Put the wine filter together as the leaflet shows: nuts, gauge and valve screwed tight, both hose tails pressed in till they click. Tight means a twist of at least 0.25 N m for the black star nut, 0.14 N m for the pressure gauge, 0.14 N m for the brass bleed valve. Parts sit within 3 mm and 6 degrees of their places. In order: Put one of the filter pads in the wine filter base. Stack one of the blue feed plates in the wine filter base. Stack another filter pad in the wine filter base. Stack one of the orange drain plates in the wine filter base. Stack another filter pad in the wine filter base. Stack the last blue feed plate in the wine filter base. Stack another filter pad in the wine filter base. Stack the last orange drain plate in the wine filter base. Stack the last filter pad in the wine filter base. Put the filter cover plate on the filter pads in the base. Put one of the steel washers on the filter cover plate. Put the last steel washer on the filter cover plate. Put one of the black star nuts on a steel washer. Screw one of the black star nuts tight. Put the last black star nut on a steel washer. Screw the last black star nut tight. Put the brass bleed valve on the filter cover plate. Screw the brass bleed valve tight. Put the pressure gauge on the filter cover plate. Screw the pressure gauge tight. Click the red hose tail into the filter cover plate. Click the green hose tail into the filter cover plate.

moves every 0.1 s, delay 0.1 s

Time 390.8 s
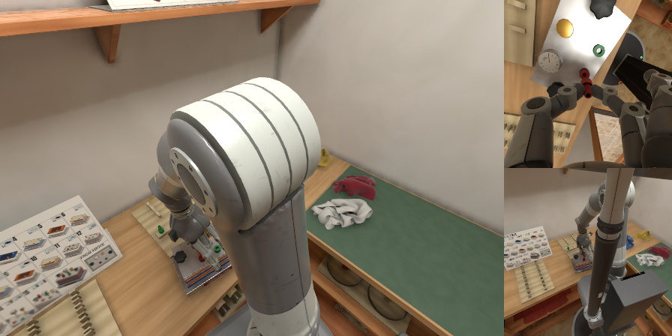C541 R457663338508600496589491455005t500483675i530595676m500512677r470594676e498528286 E465541

R501510499
R500507500
R500504500
R500503500
R500503500
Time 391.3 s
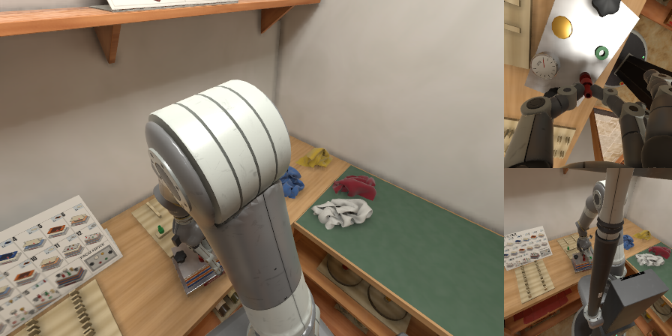C541 R457670338507600495589492455005t500483675i530595676m500512677r470594676e493529287 E465541

R500504500
R500504500
R500504500
R501503500
R501503500
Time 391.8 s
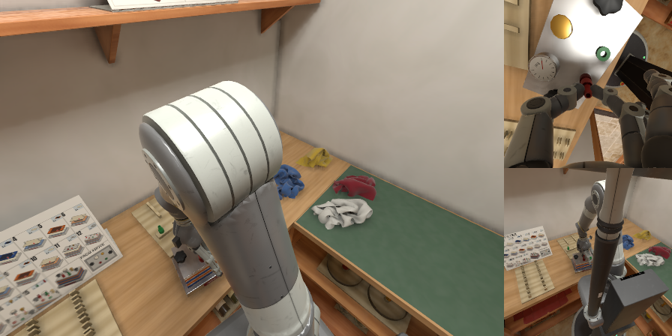C541 R457672338507600495589492455005t500483675i530595676m500512677r470594676e492530288 E465541

R500504500
R500504500
R500504500
R501504500
hold
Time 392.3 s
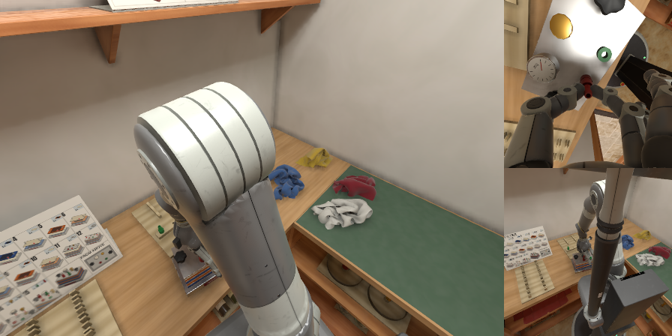C541 R457673338507600496589492455005t500483675i530595676m500512677r470594676e490530289 E465541

hold
R501501500
R501498500
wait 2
Rt500514494m500480491
Rt500505498m500493497
Rt500499500m500501500
Rt500498500m500502500
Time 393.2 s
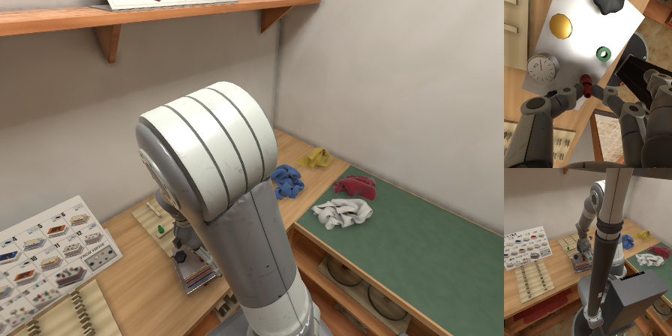C541 R457673338507600495589492455008t500481675i530595676m500513678r470594676e491530289 E465541

Rt500497500m500503500
Rt500496500m500503500
Rt500494500i500514493m500507500r500514493
Ri500520489r500517491
Rt500498500i500522486r500517490
Ri500515489r500516489
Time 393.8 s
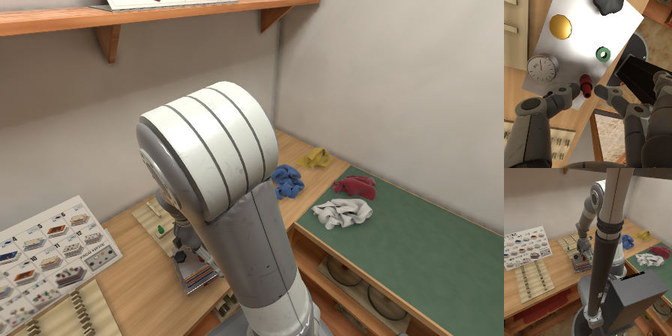C541 R457673338507600495589492455022t500475675i530610668m500521678r470608669e491530289 E465541

R500499500i500510492m500501500r500513490
R500494500i500506495r500510492
R499487500i500504497
R496477503501499500500
R489472507501498499500i500501499
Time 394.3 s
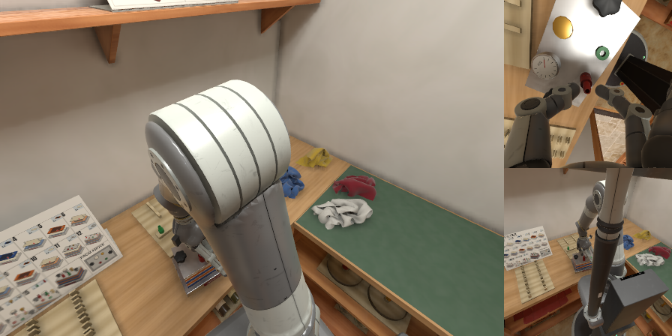C541 R457669338507600496589492455024t500475675i530624657m500522678r470624658e493529287 E465541

R476478517
R463489527501498499500
R457499531
R457504531500498499500
R458507531500498500500
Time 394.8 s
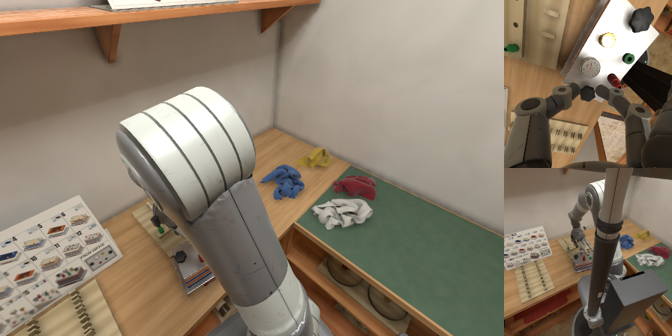C541 R440661350509600497590491458024t500475675i530624657m500522678r470624657e486531290 E465541

R458510531501498501500
R459512531501498501500
R460514530500498501500
R461518530500497501500
R461522529500497502500
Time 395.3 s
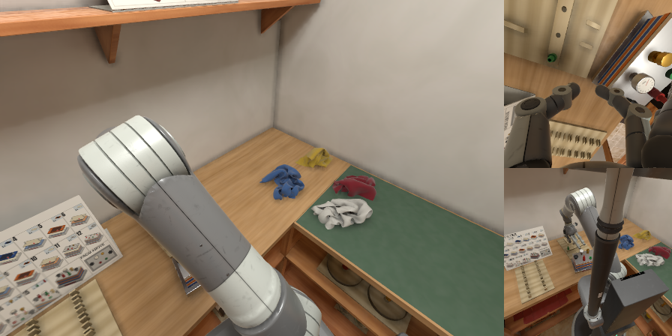C541 R419666366510599497592490461024t500475675i530624657m500522678r470624657e464545302 E465541

R465528527500497502500
R471533523500497502500
R482535514500498502500
R493532506
R499519501501499502500
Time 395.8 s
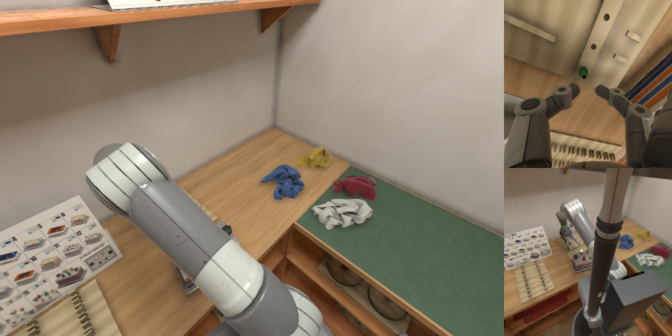C541 R402684378509600496594490467024t500475675i530624657m500522678r470624657e450564314 E465541

R501506500
hold
hold
R500509501
R501519502
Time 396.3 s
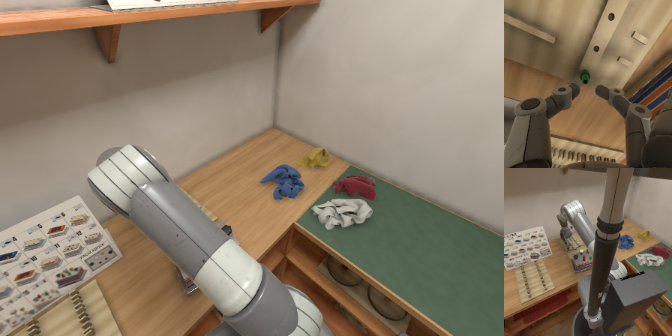C541 R401688379507600497594492467024t500475675i530624657m500522678r470624657e448566315 E465541

R501522501
R500519500
R500513500
R500508500
R500504500
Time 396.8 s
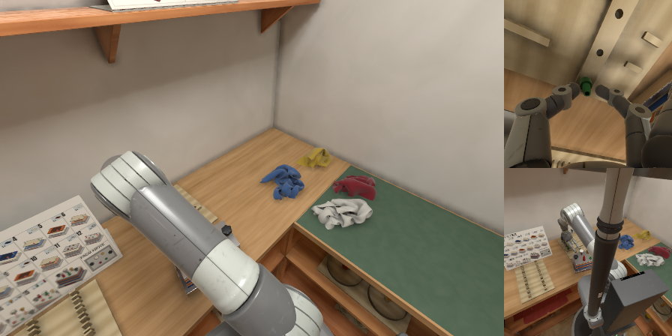C541 R402697379508600497594492467024t500475675i530624657m500522678r470624657e446571317 E465541

R500503500
hold
hold
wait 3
Rt500504500m500496500
hold
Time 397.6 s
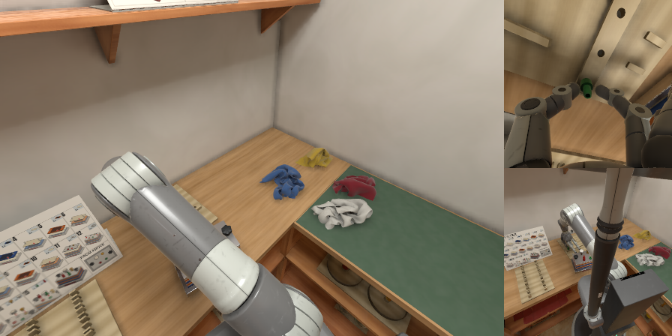C541 R402698379507600497594492467024t500475675i530624657m500522678r470624657e445571318 E465541

Rm500496500
Rt500504500m500496500
Rt500504500m500496500
Rm500496500
Rt500504500m500496500
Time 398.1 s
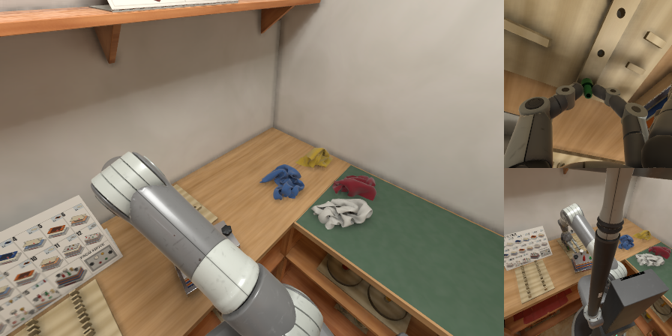C541 R401698379507600497594492467012t500481675i530624657m500516678r470624657e445571318 E465541

Rt500502499m500495498
Rt500509496i500494505m500484493r500495505
Rt500516493i500493506m500474487r500493506
R501499500t500518492i500492506m500473486r500493506
R501496500t500519492i500492506m500473486r500492506
R500493500i500492506r500492506
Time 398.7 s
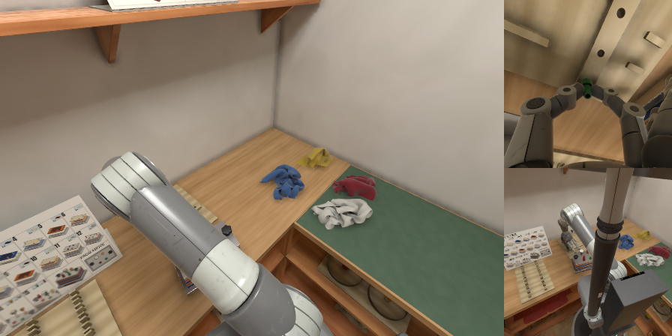C541 R402698379507600497594492467007t500483675i530618662m500513677r470618662e446571318 E465541

R500491500t500518492i500492505r500492506
R500488500i500492505r500492505
R500484500i500492505r500493505
R501478499i500492505r500495503
R503468499500501500500i500492505r500496502
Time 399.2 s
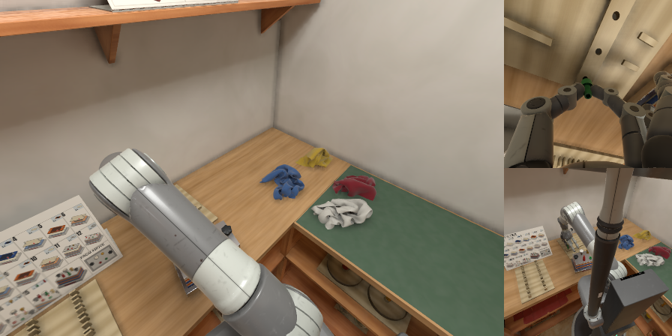C541 R402693379507600497594492467006t500483675i530607670m500513677r470607670e447568316 E465541

R511462495500503500500i500493503r500500499
R521461490500504499500r500498501
R530463486500504499500i500497501r500496502
R536467483500505499500i500498501r500494503e530467483
R539471481499505499500
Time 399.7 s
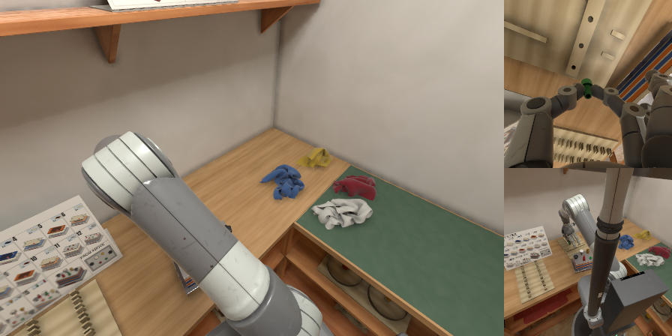C541 R410673375507600498592493462006t500483675i530596675m500513677r470602673e456554308 E465541

R541474481499504499500
R542477480499504499500r500497501
R543480479499504498500
R544482479499504498500
R544484479499504499500
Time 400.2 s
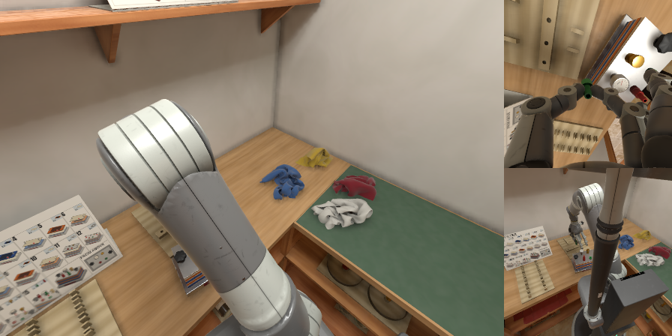C541 R433659364507600497589492454006t500483675i530595676m500513677r470596676e476537298 E465541

R545487478499504499500
R546489478499505499500
R547494478500506499500
R546501478500507499500
R538511482499506499500
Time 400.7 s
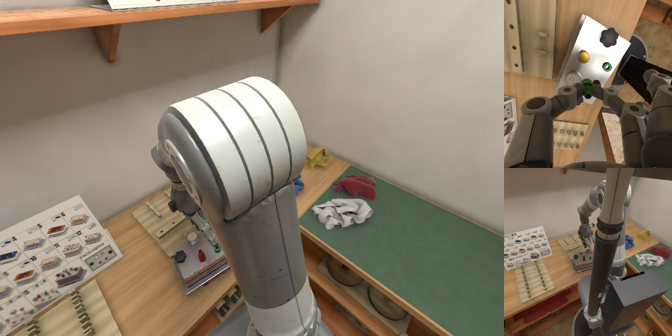C541 R458652352506600496584493447006t500483675i530595676m500513677r470596676e499528287 E465541

R523522489499505499500
R510522495499504499500
R503511498
R501502500
hold
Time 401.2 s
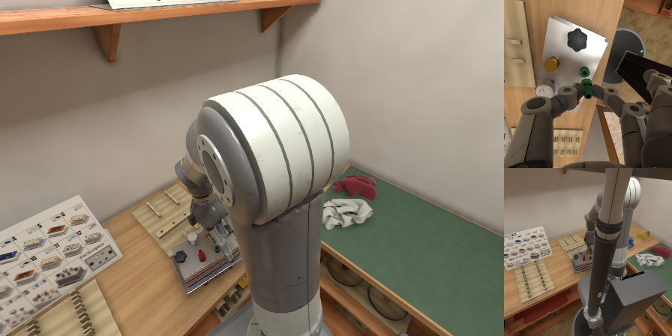C541 R470660346506600495579492440006t500483675i530595676m500513677r470596676e504527286 E465541

hold
hold
R500510500
R499519500501500501500
R499520501
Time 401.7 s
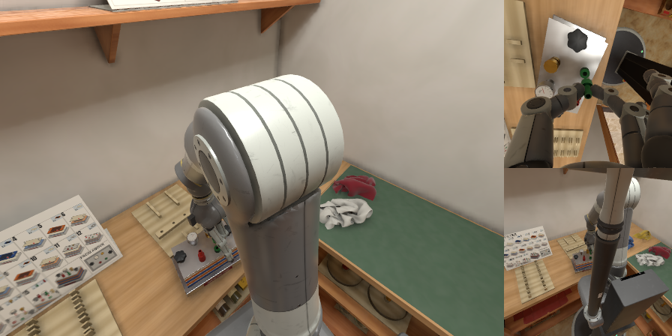C541 R469662347507600495580492440006t500483675i530595676m500513677r470596676e502527287 E465541

R500515500
R501510500
R500507500
R500504500
R500503499
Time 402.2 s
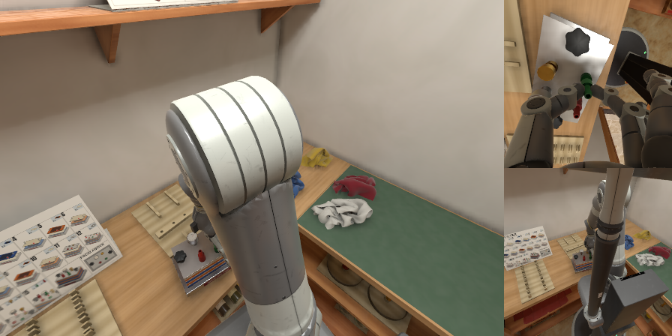C541 R469670347506600495580493440006t500483675i530595676m500513677r470596676e496529290 E465541

R500503500
R500504500
R500504500
R500504500
R500503500
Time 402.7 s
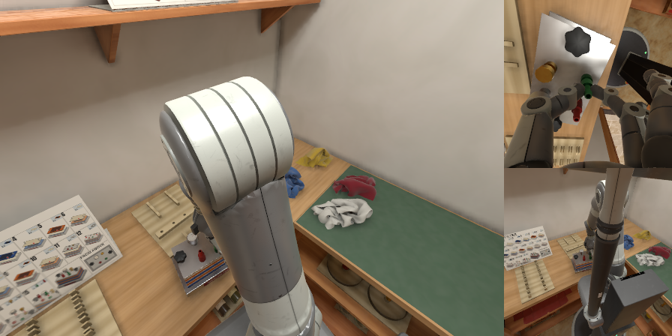C541 R469671347506600496580493440006t500483675i530595676m500513677r470596676e495529291 E465541

R500503500
R500504500
R500504500
R500504500
R500505500
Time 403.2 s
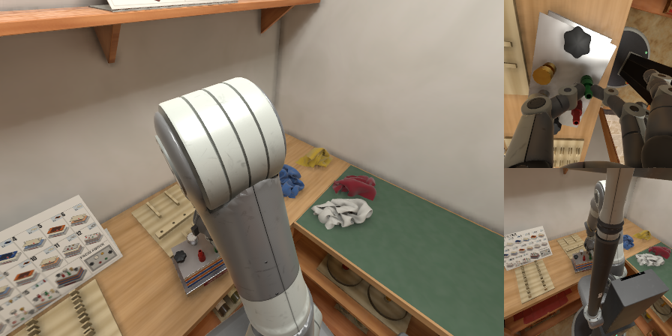C541 R469673347506600495580493440005t500484675i530595676m500513677r470596676e493530292 E465541

hold
hold
R500501500
R500498500
R500498500
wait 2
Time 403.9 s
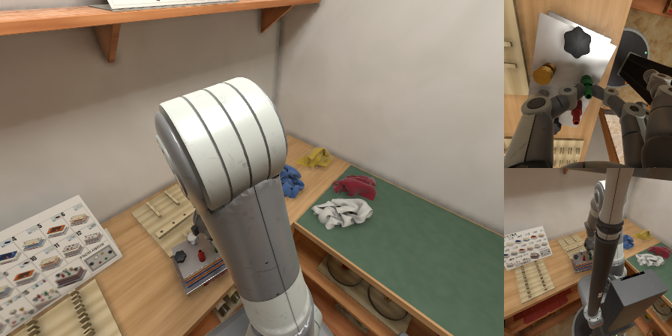C541 R469673347506600495580492440006t500484675i530595676m500513677r470596676e493530291 E465541

Rt500509497m500486494r500499500
Rt500501500m500499500r500499500
Rt500499500m500501500r500501500
Rt500498499m500502499r500501500
Rt500496499m500502499
Rt500491500i500509496m500508500r500508496
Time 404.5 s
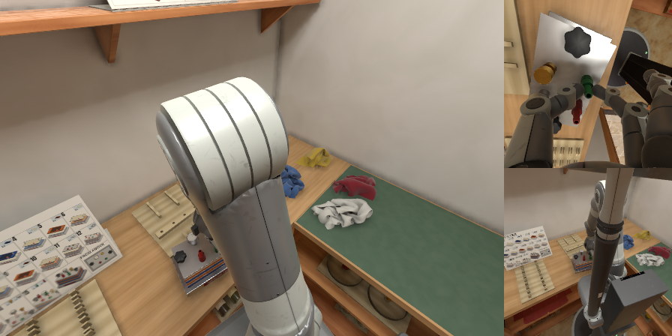C541 R469673347506600496580493440011t500481675i530595676m500516677r470596676e494529291 E465541

Rt500487501i500519490m500515501r500517491
Ri500519489m500512501r500517490
Ri500514490r500515489
Ri500510492r500512491
Rt500498500i500510492r500510492
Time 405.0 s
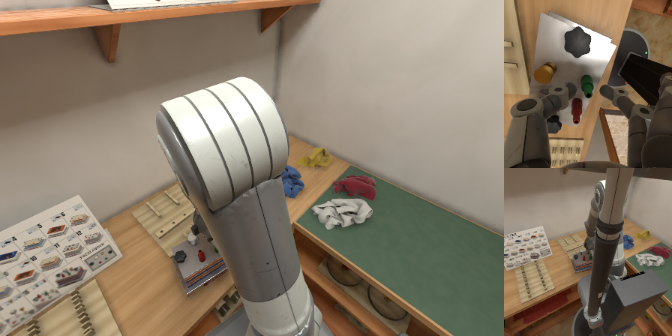C541 R469673347506600496580493440037t500469676i530615665m500530678r470615664e494529291 E465541

Rr500506495
R500497500r500502498
R500491500i500501499r500504496
R500482500
R501472499
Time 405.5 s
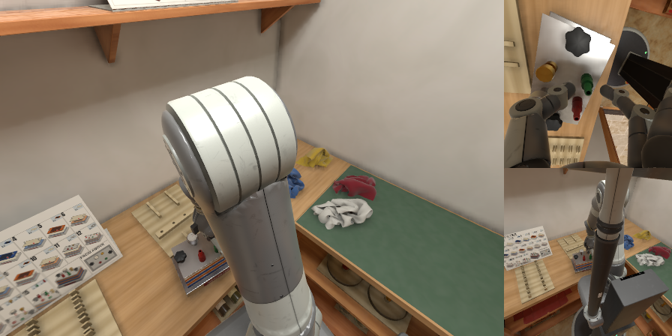C541 R469670347506600496580493440039t500467676i530624658m500530678r470621660e495529290 E465541

R502467498i500502498
R503465496
R504465494
R505464492
R506464491
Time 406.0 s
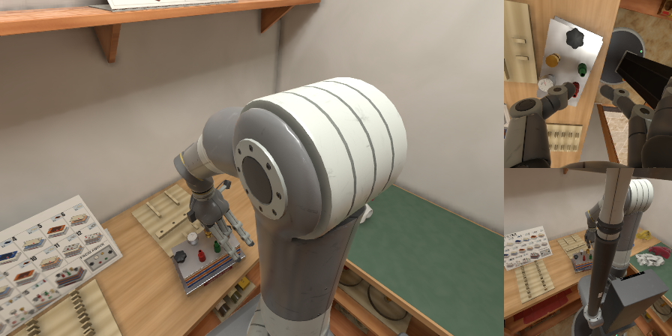C541 R471651345505600496580493440039t500467676i530623659m500530678r470621660e512526282 E465541

R507464489
R506472490
R503487495
hold
hold
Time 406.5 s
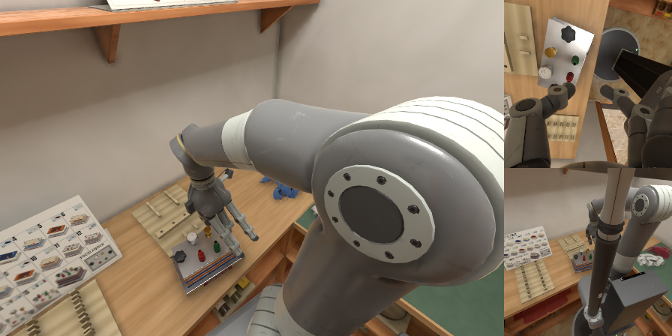C541 R473637341505600496580493440039t500467676i530623659m500530678r470621660e527526275 E465541

hold
hold
hold
hold
hold
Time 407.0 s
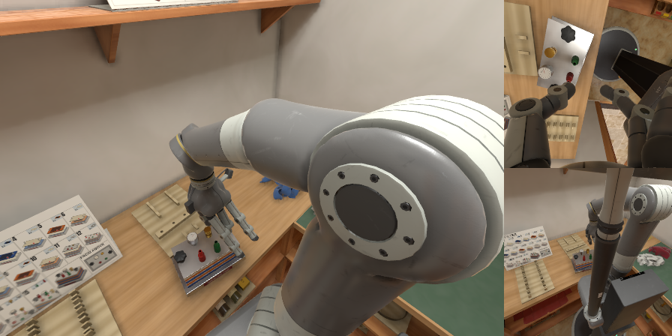C541 R473638340506600496580493440039t500467676i530623659m500530678r470621660e527526275 E465541

hold
hold
hold
hold
hold
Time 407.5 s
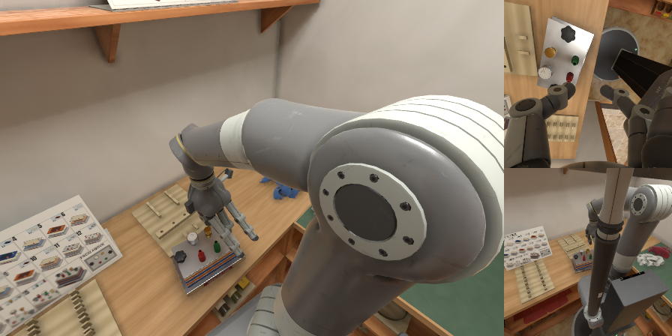C541 R473638340506600496580493440039t500467676i530623659m500530678r470621660e527526275 E465541

hold
hold
hold
hold
hold
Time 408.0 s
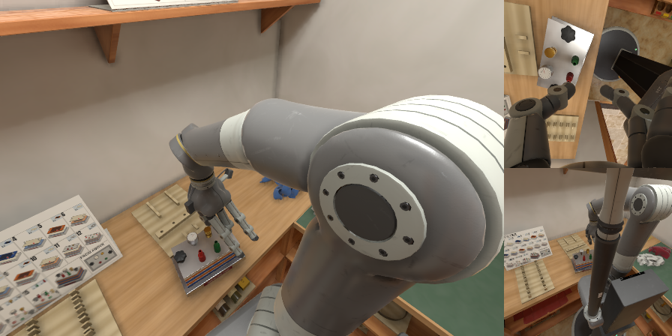C541 R473638340506600496580493440039t500467676i530623659m500530678r470621660e527526275 E465541

done
